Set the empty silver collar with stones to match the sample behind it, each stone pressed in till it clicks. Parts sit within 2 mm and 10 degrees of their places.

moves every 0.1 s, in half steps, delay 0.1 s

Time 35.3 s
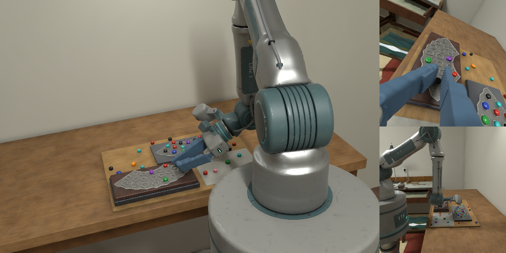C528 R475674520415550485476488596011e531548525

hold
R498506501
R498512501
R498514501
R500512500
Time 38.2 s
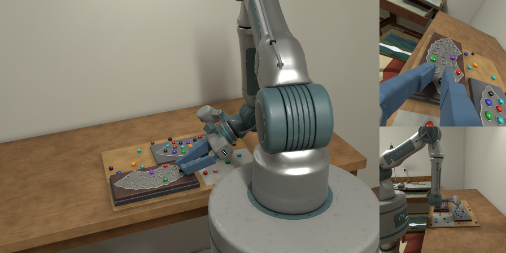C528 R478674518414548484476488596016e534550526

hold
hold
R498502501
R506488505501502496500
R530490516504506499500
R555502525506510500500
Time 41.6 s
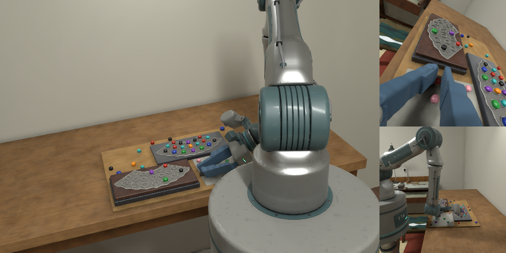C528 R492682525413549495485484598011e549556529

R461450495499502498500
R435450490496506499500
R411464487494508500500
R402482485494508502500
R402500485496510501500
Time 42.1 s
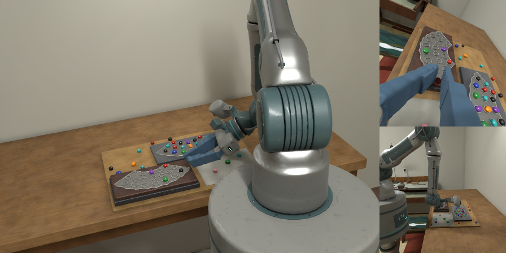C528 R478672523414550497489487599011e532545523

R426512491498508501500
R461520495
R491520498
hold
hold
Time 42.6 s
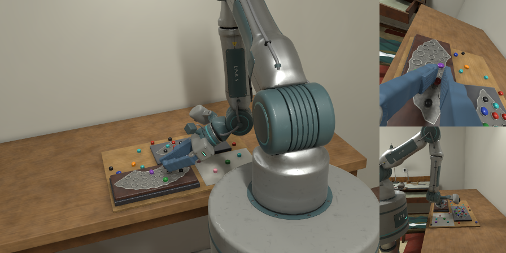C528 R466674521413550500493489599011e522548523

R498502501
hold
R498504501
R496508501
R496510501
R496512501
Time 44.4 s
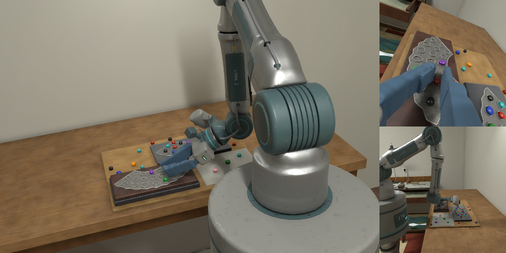C528 R466677521413550499493489599020e522551525

R498490501
R503484495
R511484488
R514492485
R509502489
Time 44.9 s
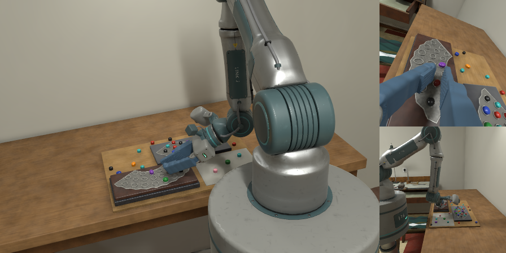C528 R467674520413550500493489599015e523548523

R503514495
R499522498
R498520501
hold
hold
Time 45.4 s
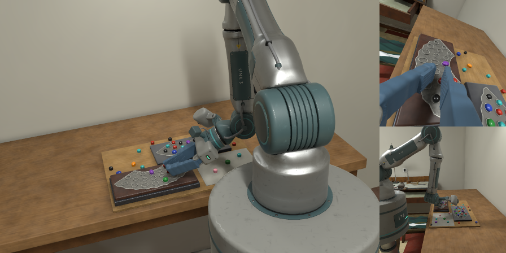C528 R469674519413549500493488599015e524550524

R502498501499500496508
R516478504
R548474509
R584484515
R606498519
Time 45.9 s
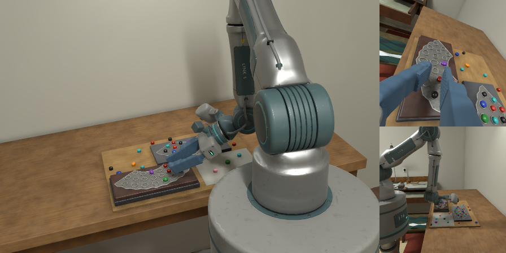C528 R473671519413550500493489599023e529545522

R610504519
R610510517
R608514518
R608518518
R608520518
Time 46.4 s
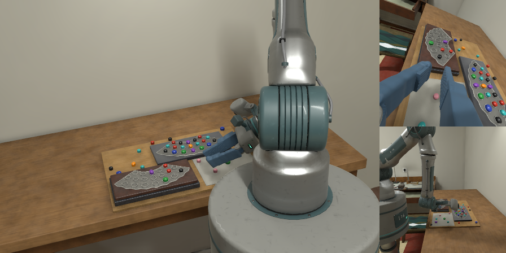C528 R500671524413550500493489599023e556546522

R601524518
R588528516
R555530509
R520526503
R500518500
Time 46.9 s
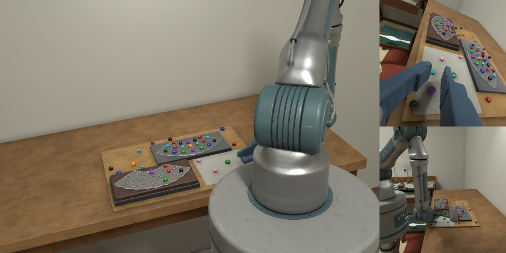C528 R524677528413550500493489599023e577553519

hold
hold
hold
R501510502502502499500
R503516503502504501500
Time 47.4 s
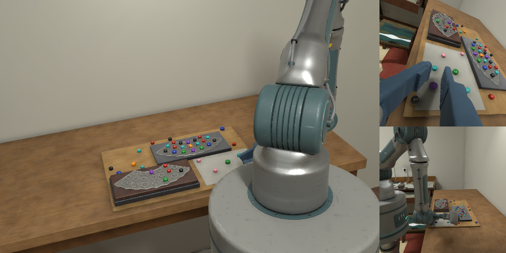C528 R524679528413550500493489599023e577553520

R503520503
R501518502
R498518501
R498514501
hold
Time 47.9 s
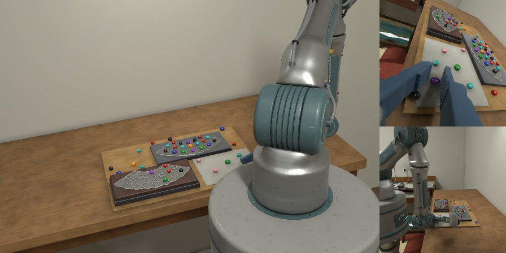C528 R525683528413549501495488599022e579558521

R498506501
hold
hold
R498506501501500498487
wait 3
R498504501500500500500
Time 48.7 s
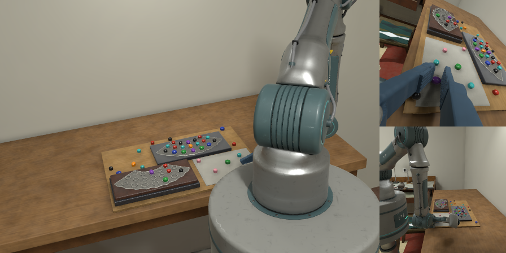C528 R525683528413550501495488599016e579558521

hold
R496496501
R494482500
R477468494500498500500
R454462486498496501500
R429464479498494501500
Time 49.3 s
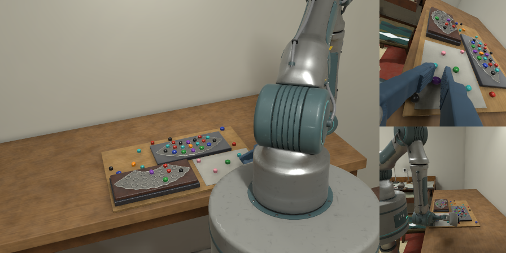C528 R524680528413550501494488599016e577554520

R411470474498492501500
R402478471498490501500
R397486470496490501500
R397490470496492501500
R397494470496492501500
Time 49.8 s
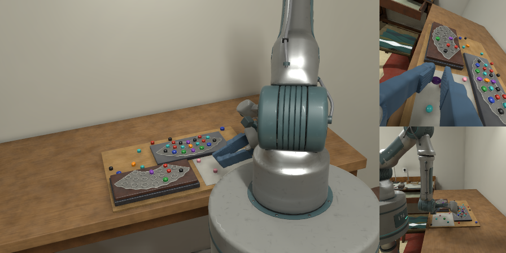C528 R502672521414550494487490599016e557546522

R399496470498492501500
R397498470498492501500
R397500468498492499500
R397502470498492499500
R400506471498492501500
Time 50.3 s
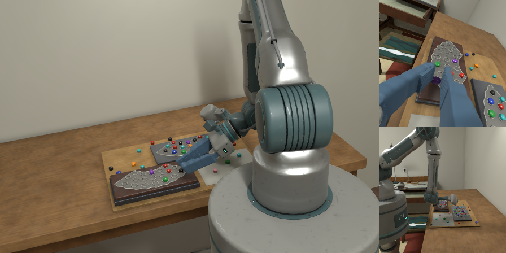C528 R474671512415551485479493598016e526545522

R405510474498492501500
R430516481498494501500
R464520492
R492518500
R499512502
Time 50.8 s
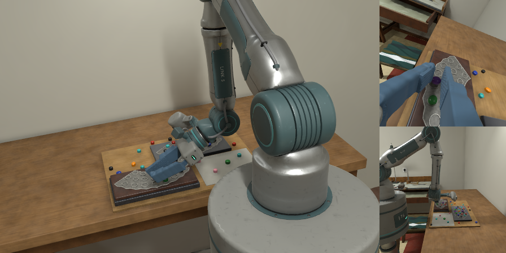C528 R457673507416550480474494596016e512547520

hold
hold
hold
R498506499500494500500
R498510499500490500500
R498514501
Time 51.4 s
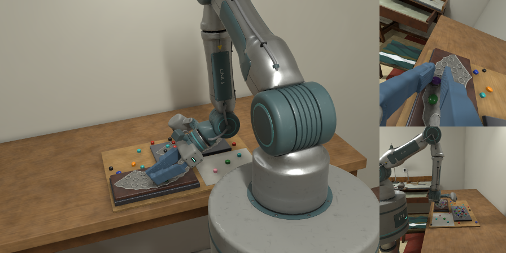C528 R457674507416550480473494596016e512549521

R498514501
R498512501
R498510501
hold
hold
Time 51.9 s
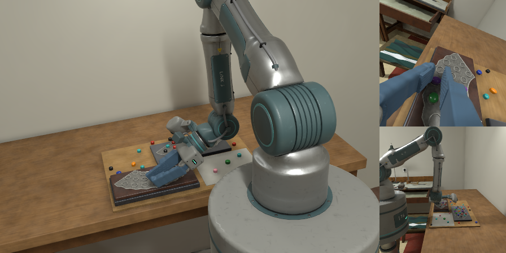C528 R457677507416550477470494595016e512551522

R498502501
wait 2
R498504501
R498504501500500500510
R498504501500500500505
hold
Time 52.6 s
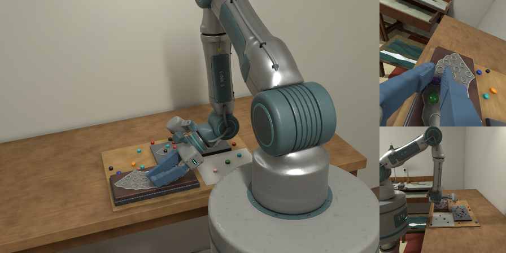C528 R457676507416550477470494595016e512551522

hold
R498502501
R498498501
R498490501
R505484494
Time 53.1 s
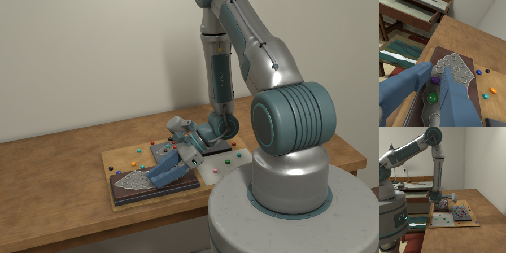C528 R457676507416550477470494595021e512551522

R512484486
R514494485
R510506491
R503518497
R500522500
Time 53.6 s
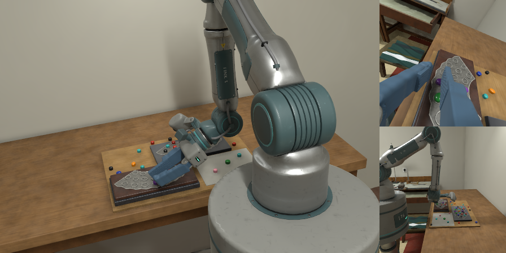C528 R460674505416550477470494595021e514548521

R498520501
hold
hold
R496496501499500496496
R494476508
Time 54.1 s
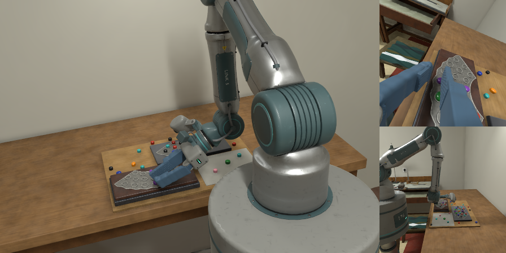C528 R460674505416549477470494595019e514549521

R483466541501500498500
R472474573504502499500
R462490597506502500500
R461500601506504500500
R462508603506504500500
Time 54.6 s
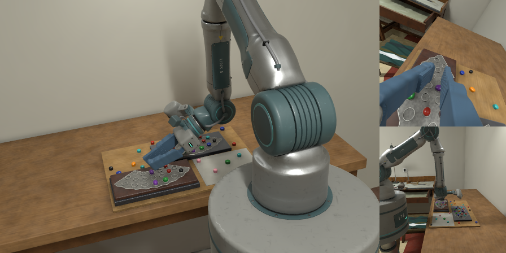C528 R453668522416550479471492595017e514544518

R461512601505504503500
R461516601505504503500
R461518601507504502500
R463520601506504500500
R463524599506504500500
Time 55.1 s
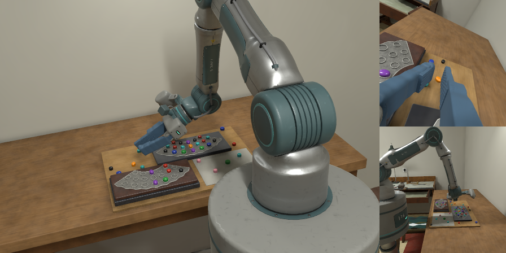C528 R444671548415550483473487596017e511554523

R465530592506504500500
R469534578507506502500
R481534547
R491528519
R497518503
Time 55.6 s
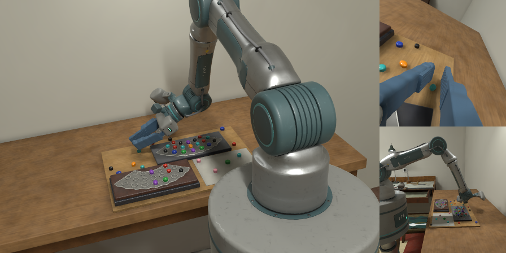C528 R438678563414549486476484596017e509564527

hold
hold
hold
R502510499
R502516501
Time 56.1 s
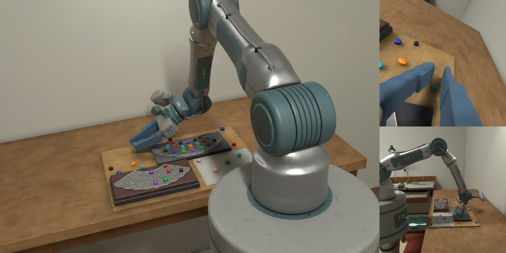C528 R438679563414549487476483596017e509566528

R502520501
R500520500
R499518498
R498514501
R498508501
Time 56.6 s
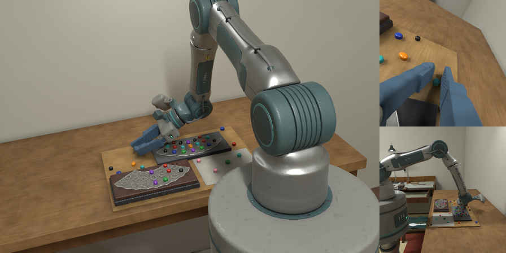C528 R438683564414549487476483596017e509569529

hold
hold
R498506501500500500490
hold
hold
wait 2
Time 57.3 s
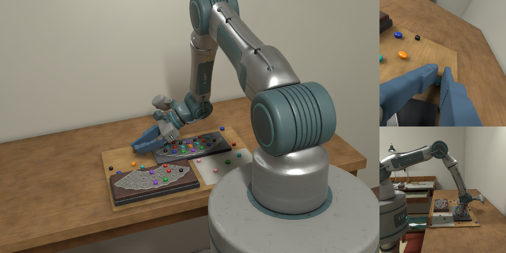C528 R438683564414549487476483596011e509570529

hold
R498498499499500498495
R499482496
R497466482
R496456459
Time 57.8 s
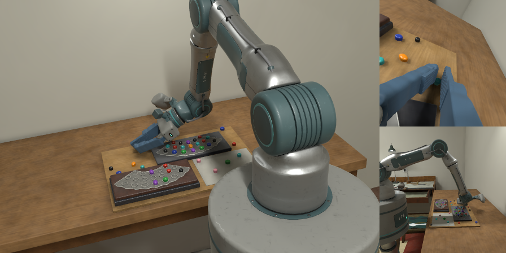C528 R438679563414550487477484596010e509566528

R495460433498498501500
R495466412496498499500
R494476402
R492484396496498499500
R491492394496498499500
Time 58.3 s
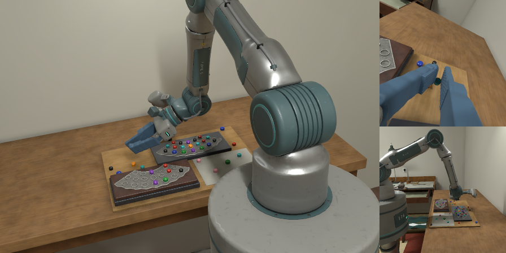C528 R437671541414550487477486596010e506551520

R493498393496498499500
R494502397
R494508404496498499500
R495514428
R497520463
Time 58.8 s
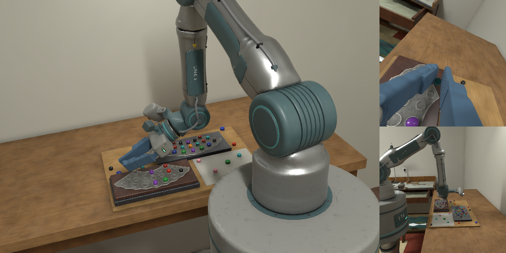C528 R436671518415550485476488596010e500547515

R497520490
hold
hold
hold
R499508502
R499514502
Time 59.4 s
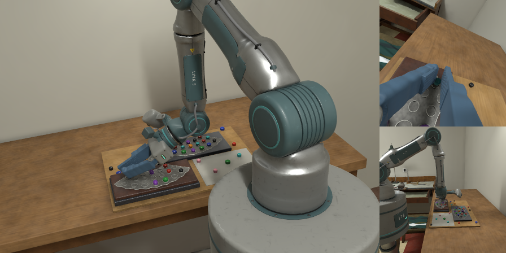C528 R436674516415550484475489596010e498549515

R499516502
R498514501
R498510501
R498510501
hold
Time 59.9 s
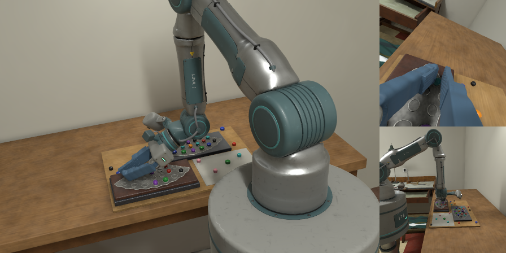C528 R436676516415550484475489596010e497551516

hold
R498504501
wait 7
R498504501500500500510
R498504501500500500504
hold
hold
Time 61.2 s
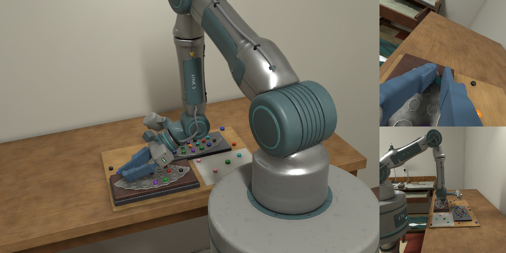C528 R436677516415550484476489596020e497552516

hold
hold
hold
R498498501
R498488501
R505482496
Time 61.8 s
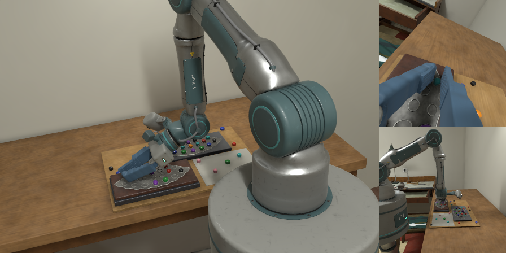C528 R436676516415550484476489596015e497551516

R514484492
R517494489
R512504492
R503514497
R498520501
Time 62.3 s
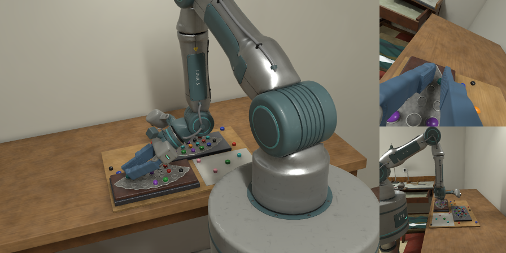C528 R439674514415550484476489596015e500548515

R498520501
hold
hold
R492496502499500496503
R486478510499496496500
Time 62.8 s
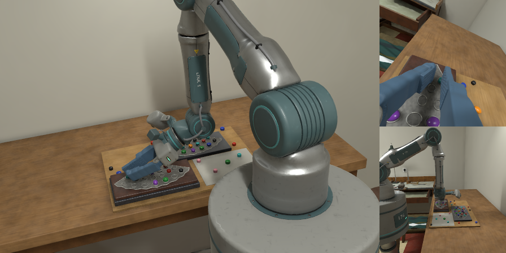C528 R439674514414549484475488596015e500550516

R471472528502484499500
R459486544502470501500
R451504554502464501500
R449512559502462501500
R449516559505464503500
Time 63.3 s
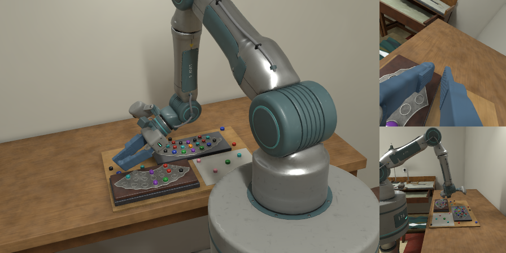C528 R429671525420549465453487587018e498552517

R448522557505464503500
R451530554503466503500
R458534548502470501500
R474534531502482501500
R489526512
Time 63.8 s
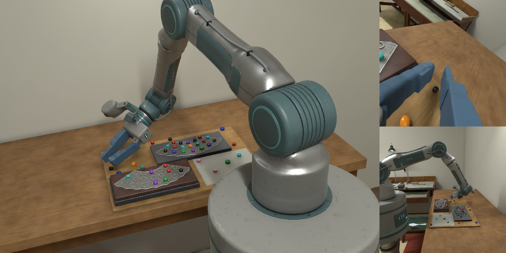C528 R419676536432550446431484571018e492568522

R498516501
hold
hold
hold
hold
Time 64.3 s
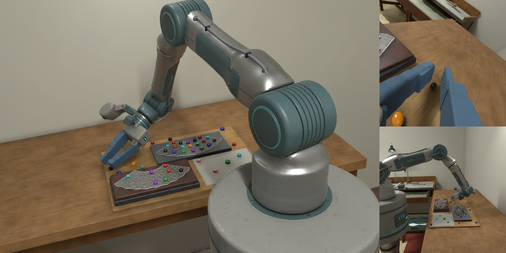C528 R419679537432549446431484571018e491573523

R499510502
R501518504
R501522504
R501520502
R498516501
R498514501
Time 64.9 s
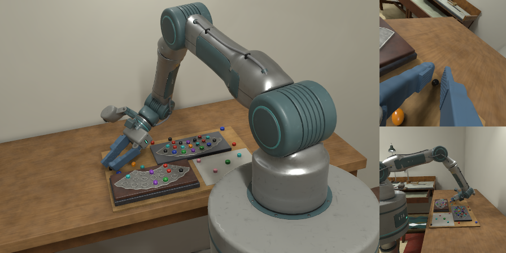C528 R419682537432549446431484571018e491576523

R498510501
hold
hold
R498508499500500500489
hold
hold
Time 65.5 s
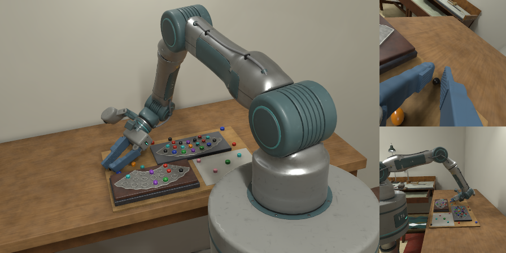C528 R419683537432549445431484571017e491577524

hold
R498498499
R499484498
R505466488500502500500
R514454471
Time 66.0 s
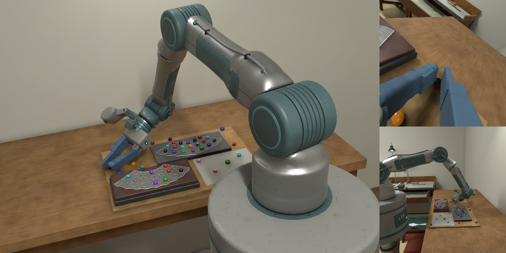C528 R419682537432549446431484571011e491576523

R524454449499504498500
R533462430497504497500
R541474415495506497500
R544484410495506497500
R545496412494506495500
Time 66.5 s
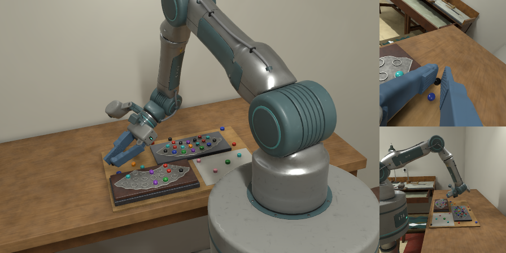C528 R426672524430549448435485574011e494558518

R540506417
R529514437497502497500
R514520469
R504520493
hold
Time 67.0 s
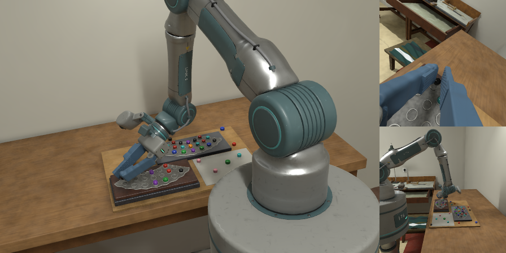C528 R435673506429550450438489577011e495551515

hold
hold
R498506501
R498512501
R498514501
R498512501
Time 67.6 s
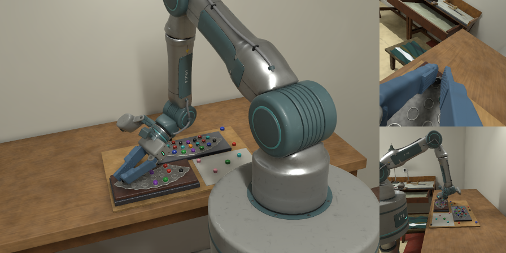C528 R435675507429550450437489577011e495553516

R498510501
R498510501
hold
hold
hold
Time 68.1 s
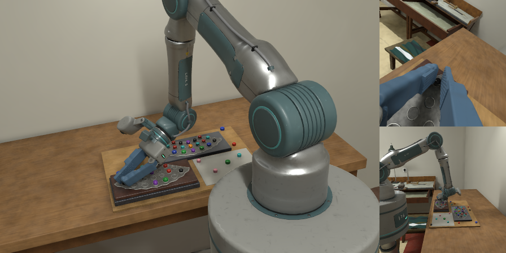C528 R435676507429550450437489577011e494555516

R498504501500500500510
R498504501500500500505
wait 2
R498498501
R498490501
R504484499
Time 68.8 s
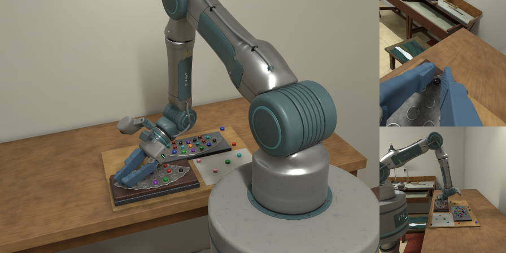C528 R435676507429550450437489577016e494555516

R516484497
R520492498
R515504500
R506514498
R500520500
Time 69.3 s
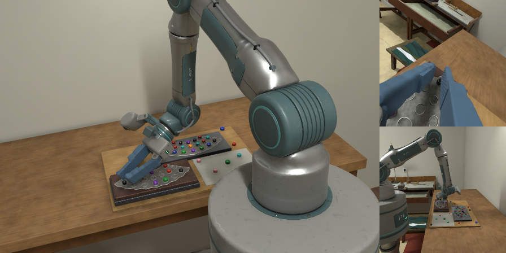C528 R438674506429550450437489577016e497552516

R499520498
R498520499
hold
hold
R498494501
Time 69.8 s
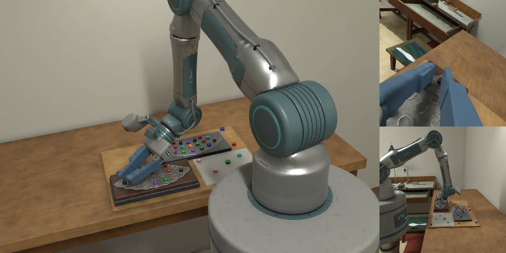C528 R438674506429549450438488577016e497553517

R498472509501494498500
R497464545502472501500
R496478585503448503500
R498504607503436503500
R500520606502436501500
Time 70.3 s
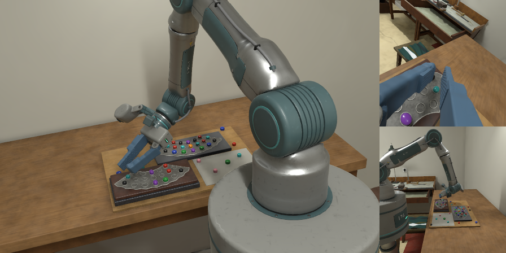C528 R438668517442549435421486560016e497558520

R501534594501442502500
R499542580501450504500
R497546561501460504500
R498538534501478504500
R499528511
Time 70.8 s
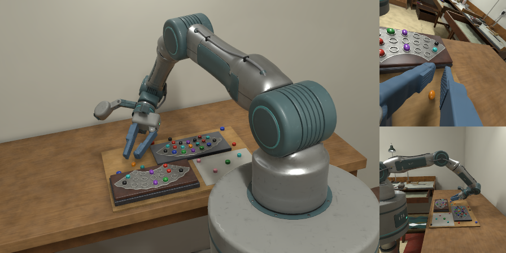C528 R438676538475550417403484519016e491591526

hold
hold
hold
hold
R499500498499490498500
